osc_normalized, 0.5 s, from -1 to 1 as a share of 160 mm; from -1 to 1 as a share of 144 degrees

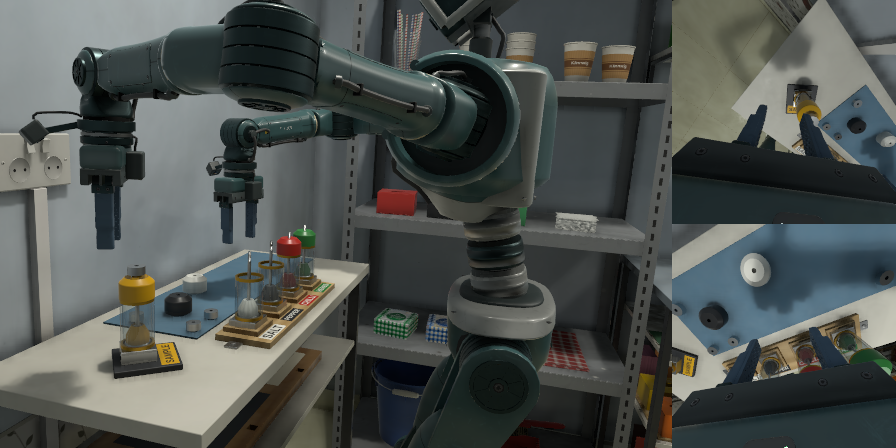R 484 -26 138, -2 0 -100, -16 -99 0, 68. L 468 386 212, 1 0 -100, 51 -86 0, 47. Base. Camera -21 978 369, 28 -94 -18, -96 -29 5

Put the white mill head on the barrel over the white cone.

[0.521, 0.077, -0.335, 0.000, 0.000, 0.000, -0.24, 0.000, 0.000, 0.000, 0.000, 0.000, 0.000, 0.15, 0.000, 0.000, 0.000]
